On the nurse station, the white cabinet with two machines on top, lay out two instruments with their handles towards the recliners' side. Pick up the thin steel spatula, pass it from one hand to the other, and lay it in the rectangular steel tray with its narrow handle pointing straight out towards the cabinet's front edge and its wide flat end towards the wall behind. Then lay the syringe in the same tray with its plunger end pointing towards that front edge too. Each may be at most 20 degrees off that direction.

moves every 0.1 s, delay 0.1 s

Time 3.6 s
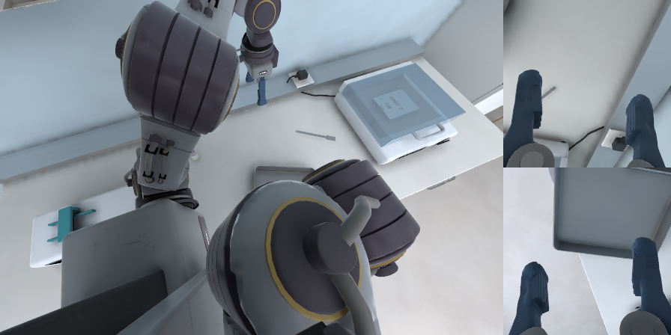C569 R519582253500600500464500593072e512530195 L504591338500600500464500593072e486532282

hold
R503502498500498500500 L503502500500501500500
R507505496501494499486 L507506500500503499482
R517510490501487499500 L515514501501506498500
R527516484501479498466 L525522502501510497463
R537522478502471497500 L535530502501514496500
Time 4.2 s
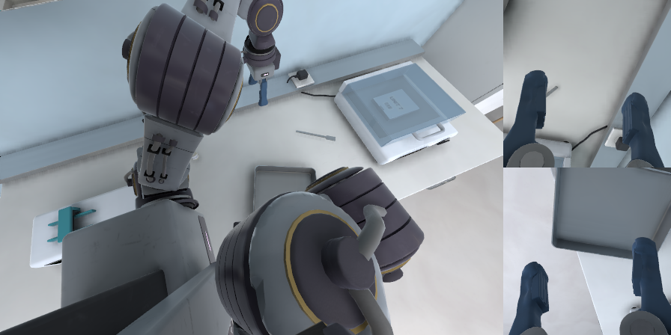C569 R521583251501600501458500591072e514530193 L506593338501600500467500594060e487533283

R545527474503465496460 L542536503501517496472
R549530471503462496465 L546541503501519495500
R551531470504460496500 L549543503501519494500
R551531469504459497500 L549543503501520493500
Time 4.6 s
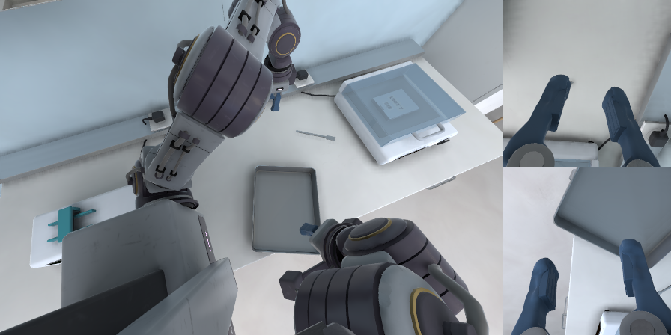C569 R533591245503600504431499572053e524531182 L517602339504600500482500598029e495538286

R551532469505459497500 L549543502501520493500
R550531470505461498500 L547543502500519494500
R548529472505463498500 L543543502500517494500
R541525476504468498500 L535541502500514495500
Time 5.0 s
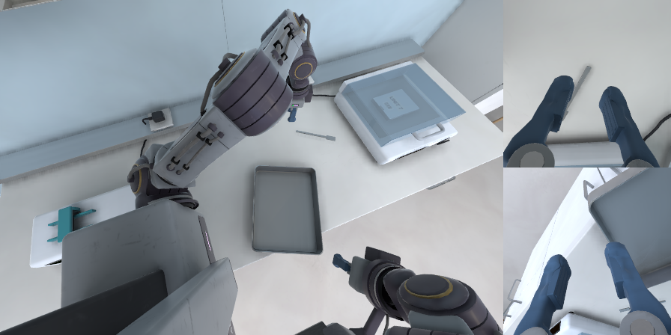C569 R553603233502599512403499526031e532535171 L536619340511599499508501600023e502548292

R533520480503474498500 L525539501500510496500
R522513486502483499500 L515533501500506497500
R512506493501491499500 L508526501
L503517501
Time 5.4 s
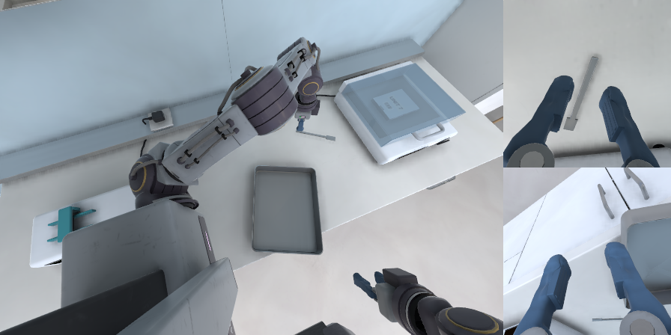C569 R565611226498599516400500492031e537539167 L546633340515599496522501598023e507557298

hold
R500500500500500500500 L500503500
hold
hold
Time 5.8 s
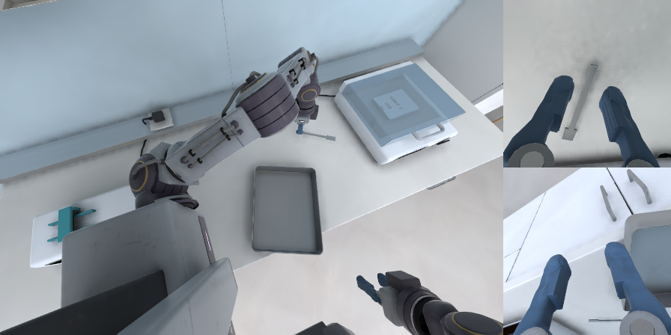C569 R567611225498599516401500489031e537539166 L546637341516599496523500597023e508559299

hold
L500501501
L501504501
L502506501
L503506501
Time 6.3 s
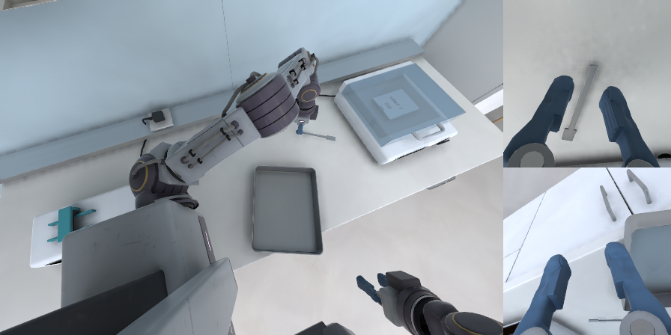C569 R567611225498599516401500489031e537539166 L546637341516599496523500597023e508560299

L503506501500501500500
L502507501
L502507501
L502507501
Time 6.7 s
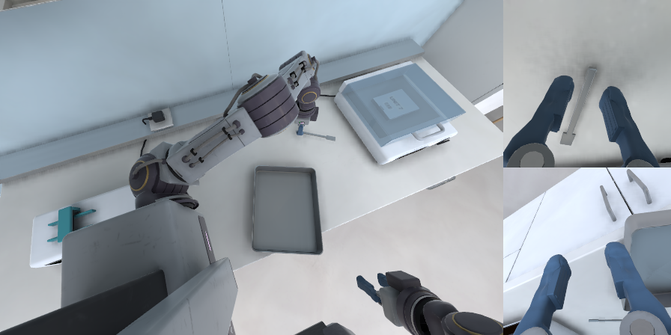C569 R567611225498599516401500489031e537539166 L547639341516599496523500597023e508561300

L502506500
L501507500
L500507500
L500507500
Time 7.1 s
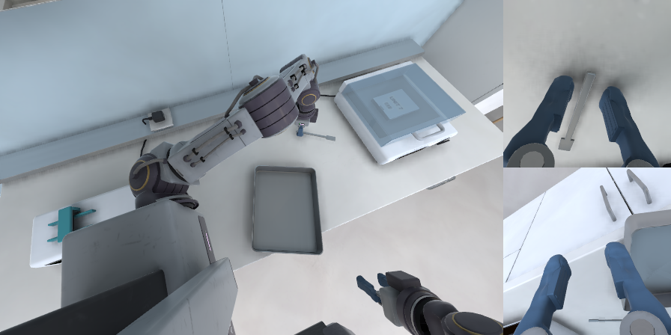C569 R567611225498599516401500489031e537539166 L548642341516599496523500597023e509563300

L500507500
L500500500
hold
hold
hold
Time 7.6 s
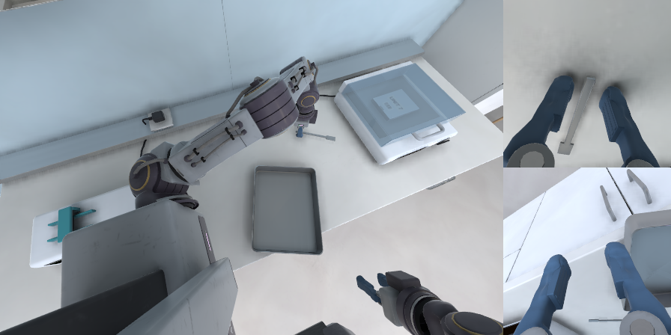C569 R567612225498599516401500489031e537540166 L548643341516599496523500597023e509564300

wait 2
L500501500
L500503500500500500490
L500503500500500500490
L500503500500500500490
hold
L500503499500500500480
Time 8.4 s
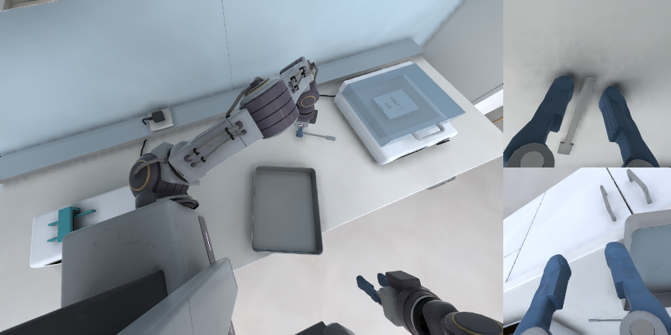C569 R567611225498599516401500489031e537539166 L548643341516599496523500597020e509564300

hold
hold
hold
hold
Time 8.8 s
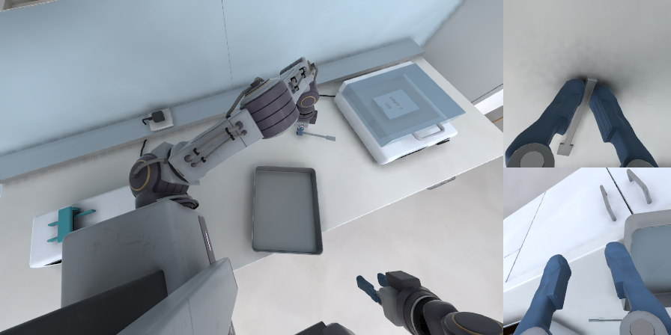C569 R567611225498599516401500489031e537539166 L548644341516599496523500597005e509564300

hold
hold
hold
L500497499
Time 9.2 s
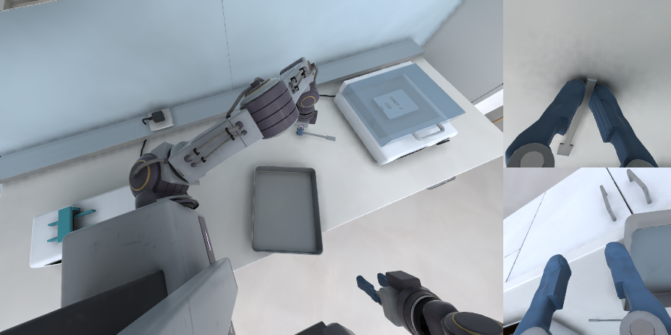C569 R567611225498599516401500489031e537539166 L548644341516599496523500597005e509564300

L500491498500501500500
L502482491500504500500
L504476482500508500500
L506474467500513500500
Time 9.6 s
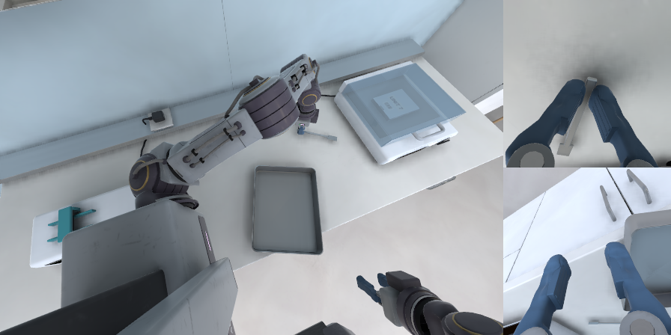C569 R567611225498599516401500489031e537539166 L548641340516599496525500597005e509562299

L508474455500518500500
L509476444500523501500
L511478438499526501500
L511480435499527501500e494482464
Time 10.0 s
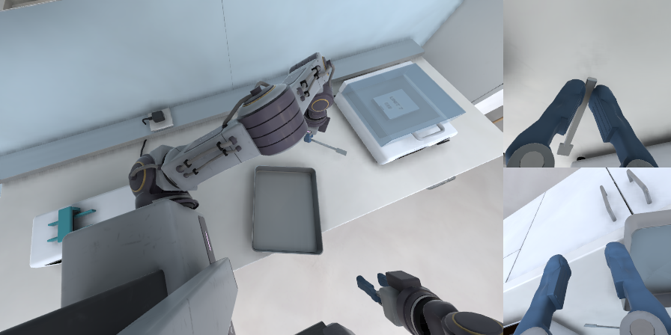C569 R567611225498599516401500489031e537539166 L551631324515599493546499589005e509556288

L511481435499527500500e489479469
L510481437499526500500e485477475
L510482441499524500500e485480481
L508485451500520500500e487484487
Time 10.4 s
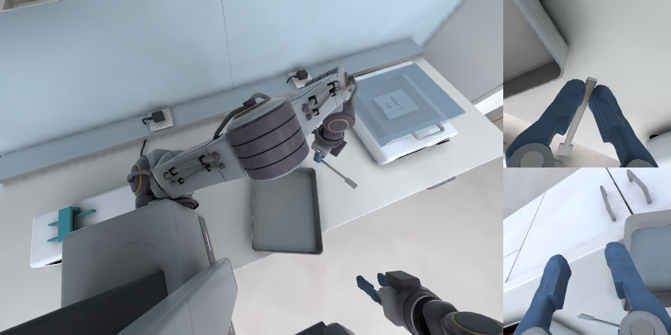C569 R567611225498599516401500489031e537539166 L555625305512599489569500572005e506549276

L506489463500515500500e490489492
L503493478500509500500e494493497
hold
hold
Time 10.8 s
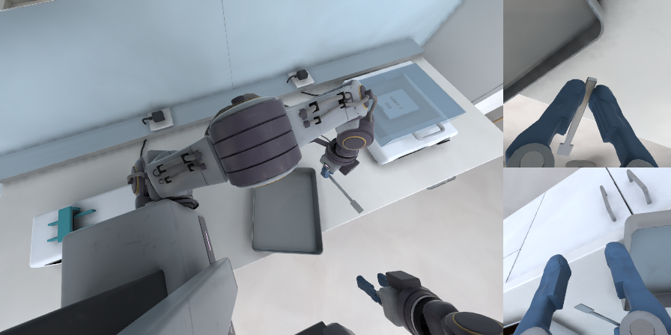C569 R567611225498599516401500489031e537539166 L557621290509599487582500557005e502545272

hold
L500500500499500500500
hold
hold
hold
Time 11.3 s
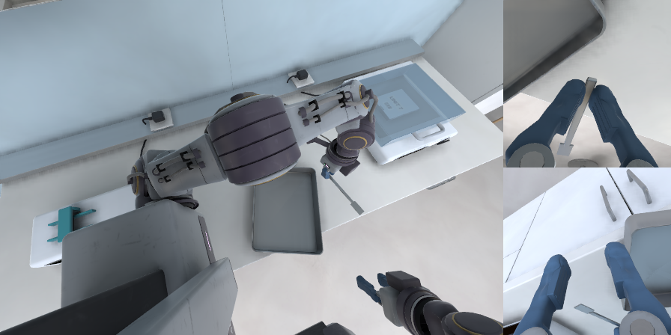C569 R567611225498599516401500489031e537539166 L557621290509599486583500556005e502544273

Le497497503
Le494493508
Le491491512
Le492491512
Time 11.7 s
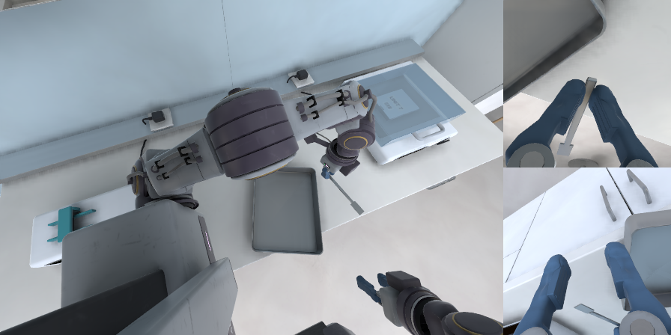C569 R567611225498599516401500489031e537539166 L557621290509599486583500556005e501544274

hold
hold
hold
hold
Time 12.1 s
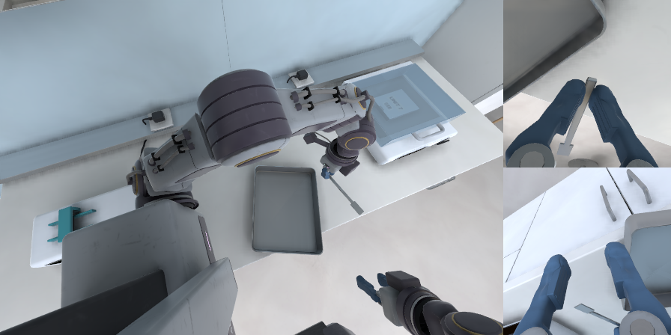C569 R567612225498599516401500489031e537539166 L557621290509599486583500556005e499542277

hold
B499500505
B497499513
L500500500 B494498523
B492496533
B489495542
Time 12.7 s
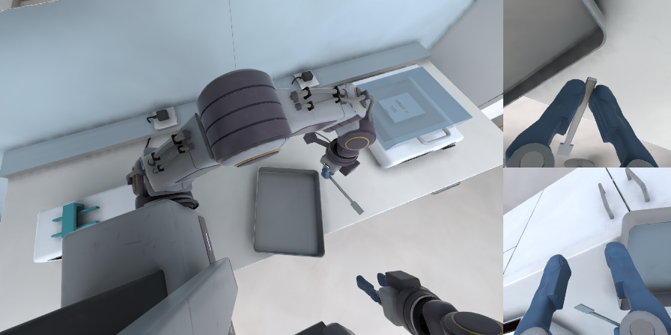C568 R566610226498599516401500489031e536538168 L556620291509599486583500556005e498540278

B487495550
B486495557
B485493564
B483492570
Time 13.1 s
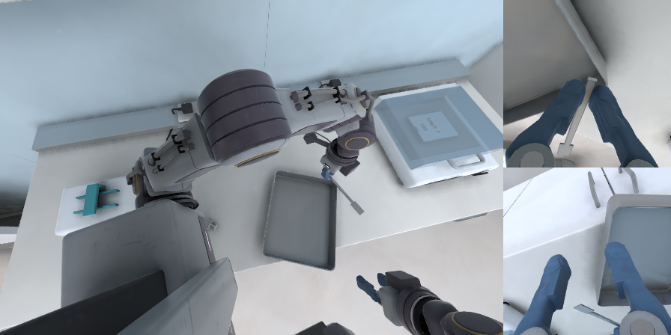C568 R564608230497599516401500486031e537536171 L553618294510599486580500559005e496538280

B482492575
B481492578
B480491581
B480491583
